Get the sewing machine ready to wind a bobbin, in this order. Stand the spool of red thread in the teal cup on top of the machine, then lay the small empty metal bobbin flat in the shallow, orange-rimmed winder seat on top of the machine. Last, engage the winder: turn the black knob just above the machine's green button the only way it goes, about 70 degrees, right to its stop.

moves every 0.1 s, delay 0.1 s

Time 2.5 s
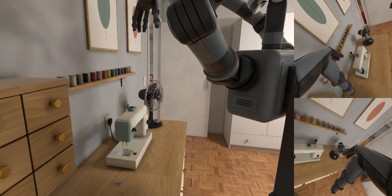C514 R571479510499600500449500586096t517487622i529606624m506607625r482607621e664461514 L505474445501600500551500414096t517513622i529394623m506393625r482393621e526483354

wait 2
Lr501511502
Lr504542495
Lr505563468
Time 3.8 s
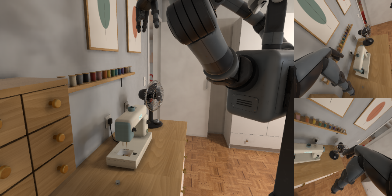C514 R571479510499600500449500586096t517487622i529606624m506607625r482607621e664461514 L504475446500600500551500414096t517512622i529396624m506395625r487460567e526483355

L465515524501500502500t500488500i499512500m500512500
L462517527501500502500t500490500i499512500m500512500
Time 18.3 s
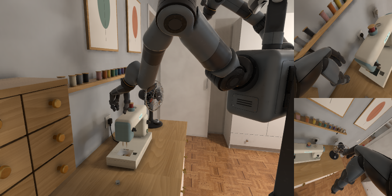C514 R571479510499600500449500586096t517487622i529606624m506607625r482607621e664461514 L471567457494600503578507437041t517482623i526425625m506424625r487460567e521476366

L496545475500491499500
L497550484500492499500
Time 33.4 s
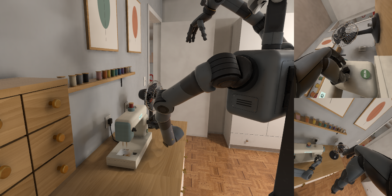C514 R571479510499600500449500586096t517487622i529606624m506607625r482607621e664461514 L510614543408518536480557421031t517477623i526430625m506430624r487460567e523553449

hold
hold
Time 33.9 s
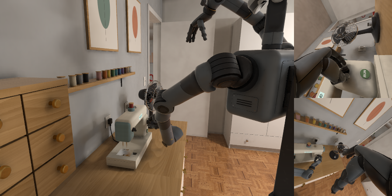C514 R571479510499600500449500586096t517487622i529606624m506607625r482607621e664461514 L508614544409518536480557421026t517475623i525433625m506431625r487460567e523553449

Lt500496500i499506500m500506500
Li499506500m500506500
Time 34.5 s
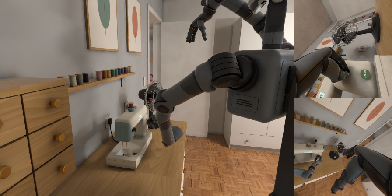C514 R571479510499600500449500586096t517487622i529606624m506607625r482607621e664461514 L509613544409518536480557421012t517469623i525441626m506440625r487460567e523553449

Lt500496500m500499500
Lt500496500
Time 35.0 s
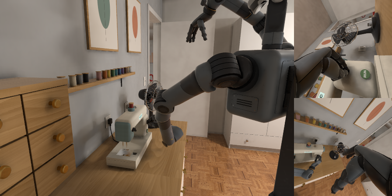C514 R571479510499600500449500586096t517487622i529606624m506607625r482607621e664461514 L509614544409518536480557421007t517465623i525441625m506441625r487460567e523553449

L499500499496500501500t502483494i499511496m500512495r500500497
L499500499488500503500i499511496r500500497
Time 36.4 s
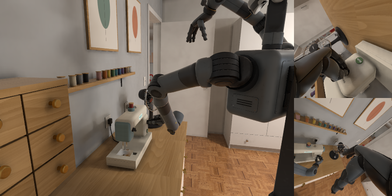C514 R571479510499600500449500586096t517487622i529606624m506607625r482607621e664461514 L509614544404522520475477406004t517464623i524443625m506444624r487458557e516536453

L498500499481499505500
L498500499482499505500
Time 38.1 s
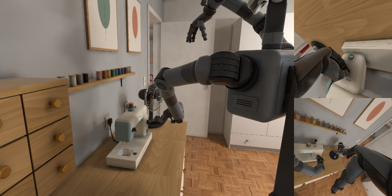C514 R571479510499600500449500586096t517487622i529606624m506607625r482607621e664461514 L509614544402516508483426435008t518466623i525440625m506444624r487458557e524530463

Lt500503500i500498500m500497500
L498500499t499509500i501491499m500488500r500501503
Li501490499m500485500r500501505
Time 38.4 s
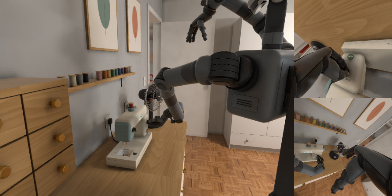C514 R571479510499600500449500586096t517487622i529606624m506607625r482607621e664461514 L509614544402516508483426435011t518468623i525438625m506443624r487458557e524530463

Lt499505500i501493499m500485500r500501505
Li500499500m500494501r500501506
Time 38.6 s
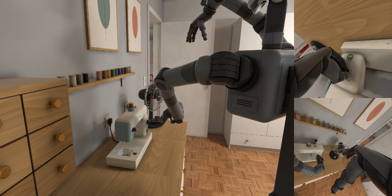C514 R571479510499600500449500586096t517487622i529606624m506607625r482607621e664461514 L509614544402515508483426435020t518472623i525434625m506437624r487459559e524530463

L505499499m500501501r500501505
L513499497m500504500
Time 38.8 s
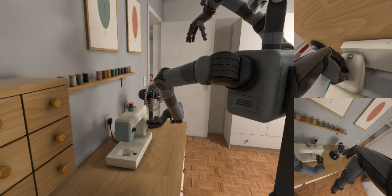C514 R571479510499600500449500586096t517487622i529606624m506607625r482607621e664461514 L508614544401515508483426435030t517475623i526430624m506427624r487459563e524530463

L524498495m500503500
L533496492
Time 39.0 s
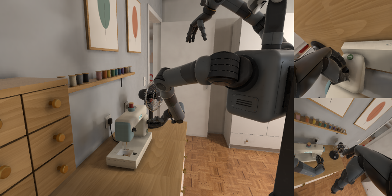C514 R571479510499600500449500586096t517487622i529606624m506607625r482607621e664461514 L511614543402516508483426435029t517475623i526431624m506429624r487460566e524530463

L538492491
L537488491e508493508
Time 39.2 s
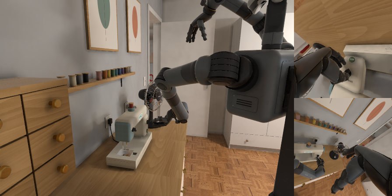C514 R571479510499600500449500586096t517487622i529606624m506607625r482607621e664461514 L515613542402515508483426435028t517475623i526431625m506430624r487460566e525529464

L532488492
L523490494
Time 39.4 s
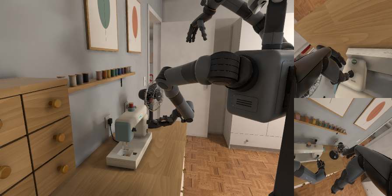C514 R571479510499600500449500586096t517487622i529606624m506607625r482607621e664461514 L526610539402516508483426435028t517475623i526431625m506431624r487460566e527528465

L514494496
L506497498
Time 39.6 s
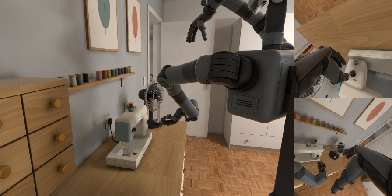C514 R571479510499600500449500586096t517487622i529606624m506607625r482607621e664461514 L531608538402515508483426435028t517475623i526431625m506431624r487460566e528527466

hold
hold
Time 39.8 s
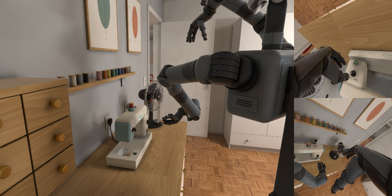C514 R571479510499600500449500586096t517487622i529606624m506607625r482607621e664461514 L533607538402515508483426435028t517475623i526431625m506431624r487460566e528527466

hold
hold
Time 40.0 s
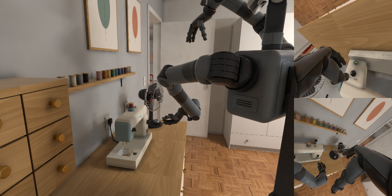C514 R571479510499600500449500586096t517487622i529606624m506607625r482607621e664461514 L533607538402515508483426435028t517475623i526431625m506431624r487460566e528527466

hold
hold
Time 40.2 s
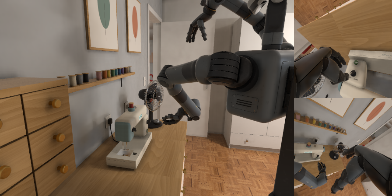C514 R571479510499600500449500586096t517487622i529606624m506607625r482607621e664461514 L533607538401515508483426435028t517475623i526431625m506431624r487460566e528527466

hold
hold
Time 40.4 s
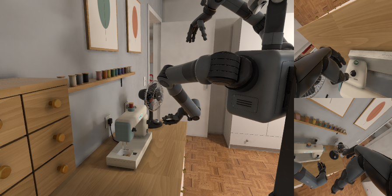C514 R571479510499600500449500586096t517487622i529606624m506607625r482607621e664461514 L533607538401515508483426435028t517475623i526431625m506431624r487460566e528527466

hold
hold
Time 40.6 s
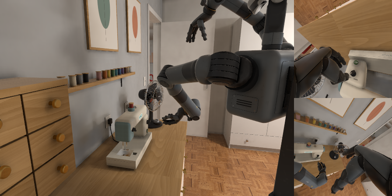C514 R571479510499600500449500586096t517487622i529606624m506607625r482607621e664461514 L533607538401515508483426435028t517475623i526431625m506431624r487460566e528527466

hold
L500500500
done
